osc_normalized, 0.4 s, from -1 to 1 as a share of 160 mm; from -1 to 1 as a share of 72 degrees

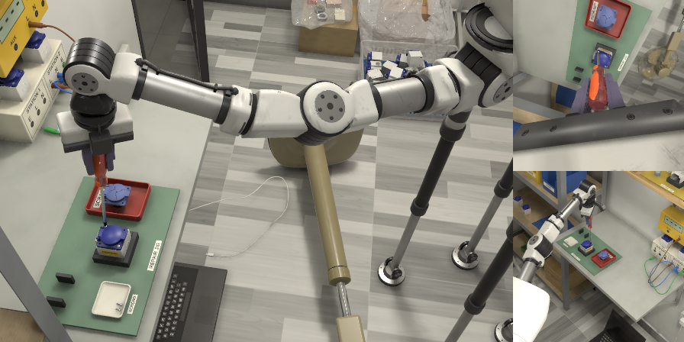R 957 -29 257, 14 -2 -99, -99 -10 -14, 22. Base. Camera 883 662 1066, -18 -59 -79, -96 29 0

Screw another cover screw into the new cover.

[0.010, -0.002, -0.017, 0.066, -0.007, -0.477, 0.99, 0.000, 0.000, 0.000]
